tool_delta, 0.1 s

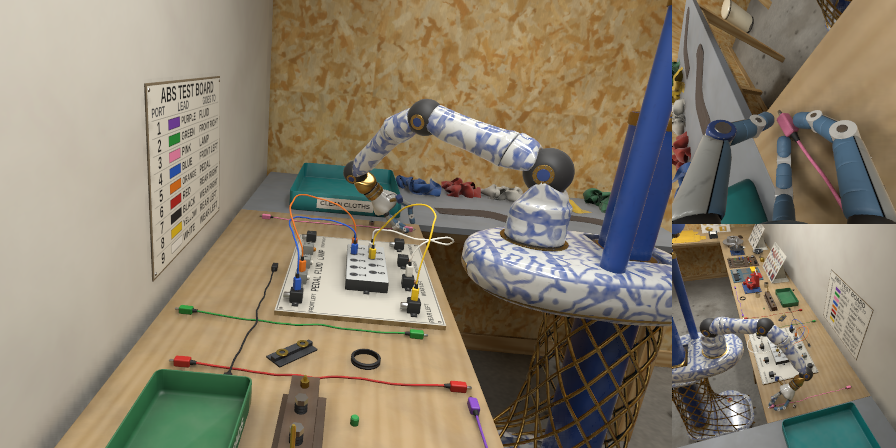R 272 495 1546, 74 67 9, -66 74 -8, 26, tips 0 -22 147, 18 10 146, -18 11 147. Base. Camera 516, 2 31 95, 100 -8 0

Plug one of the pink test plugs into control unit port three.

R500500505500500500501t500500500i500500500m499500500 B500500500
